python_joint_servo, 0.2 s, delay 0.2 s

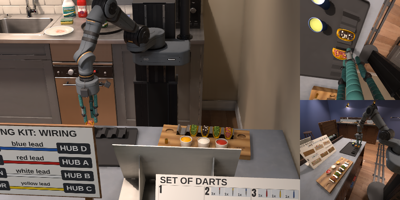R joints 23 7 41 107 -9 36 -10, 525 -245 958, 1 0 -100, -48 -88 0, 37. Torso joints 863. Base. Camera 2099 204 1917, -87 -10 -48, -10 100 -3
arm.servo_j([0.398, 0.121, 0.718, 1.872, -0.161, 0.634, -0.181])
arm.gripper.move(0.037)
torso.move(0.863)
base.move(0.000, 0.000, 0.000)

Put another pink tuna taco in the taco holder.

arm.servo_j([0.252, 0.107, 0.586, 2.063, -0.145, 0.570, 0.013])
arm.gripper.move(0.035)
